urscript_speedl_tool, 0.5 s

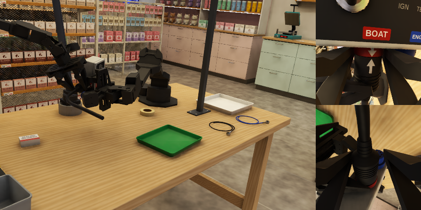R -256 298 1016, 46 85 24, -87 39 29, 43. L -242 292 1049, -82 3 58, 10 99 9, 36. Camera 477, 3 32 95, 100 -8 0

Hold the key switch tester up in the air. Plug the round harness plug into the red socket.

speedl(in_tool([-0.004, 0.003, -0.035, 0.00, -0.02, -0.03]), a=5) # right
rq_move(92) # right
speedl(in_tool([-0.001, 0.001, 0.009, -0.01, 0.01, -0.03]), a=5) # left
rq_move(133) # left
